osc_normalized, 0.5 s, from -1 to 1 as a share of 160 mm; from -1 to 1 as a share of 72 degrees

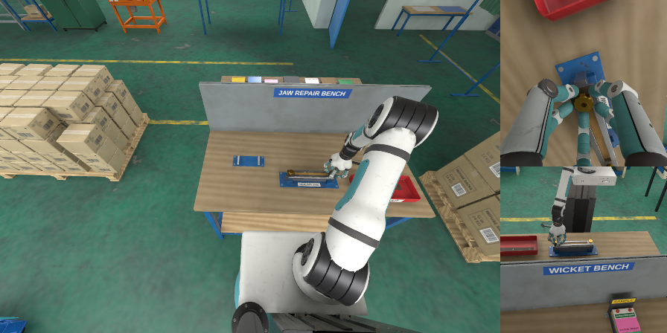R 560 -260 97, 0 0 -100, -31 95 0, 36, tips 0 -26 146, 25 -8 147, 15 21 147, -15 21 147, -25 -8 146. Base. Camera 14 187 944, 56 1 -83, 3 -100 0

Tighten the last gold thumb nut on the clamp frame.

[0.001, 0.002, 0.001, 0.000, -0.003, 0.345, 0.55, 0.000, 0.000, 0.000, 0.000, 0.000, 0.000, 0.000, 0.000, 0.000, 0.000, 0.000, 0.000, 0.000, 0.000, 0.000, 0.000, 0.000, 0.000]
